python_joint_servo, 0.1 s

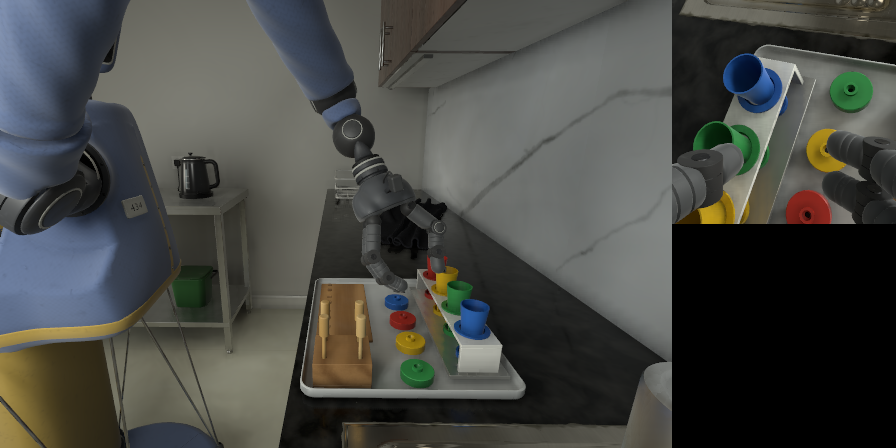R joints 141 28 -137 125 -74 1 -15, 714 -305 990, 37 -41 -84, -93 -18 -32, 56, tips 0 -40 177, 15 39 178, -15 38 178. Torso joints 530. Base. Camera 525 -839 1219, 9 96 -26, 100 -9 1
arm.servo_j([2.467, 0.494, -2.393, 2.182, -1.293, 0.024, -0.265])
arm.gripper.move(0.056)
arm.move_thumb(0.000, -0.040, 0.177)
arm.move_index(0.015, 0.039, 0.178)
arm.move_middle(-0.015, 0.038, 0.178)
torso.move(0.530)
base.move(0.000, 0.000, 0.000)

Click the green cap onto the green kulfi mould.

arm.servo_j([2.460, 0.546, -2.387, 2.133, -1.290, 0.118, -0.220])
